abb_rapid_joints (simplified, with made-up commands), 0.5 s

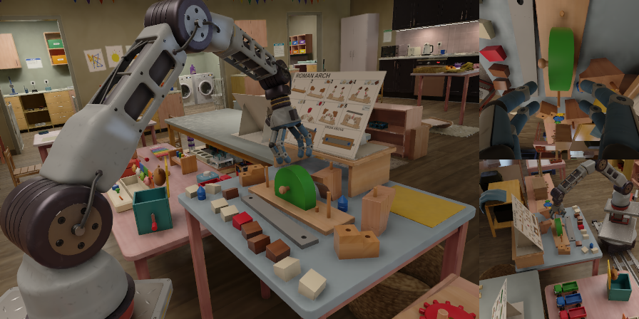R joints 36 42 74 -19 71 25, 782 -438 172, -27 -18 -95, 59 -81 -1, 67, tips 18 -41 146, 18 41 147, -18 41 147, -18 -42 147. Torso joints 332. Base. Camera -126 -319 472, 95 5 -31, 2 -100 -9
MoveAbsJ [35.9,42.1,74.1,-18.6,71.4,25.1], v10, fine, tool0;
g_MoveTo 66.7;
Set_thumb [18.4,-41.5,146.2];
Set_index [18.4,41.2,146.6];
Set_middle [-18.4,41.0,146.6];
Set_ring [-18.4,-41.6,146.7];
Set_torso [331.9];
Set_base [0.0,0.0,0.0];

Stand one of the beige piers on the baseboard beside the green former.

MoveAbsJ [46.3,35.4,87.7,-13.9,60.0,-5.2], v300, fine, tool0;
g_MoveTo 67.2;
Set_thumb [18.4,-40.8,146.0];
Set_index [18.4,41.5,146.6];
Set_middle [-18.4,41.4,146.6];
Set_ring [-18.4,-42.6,146.7];
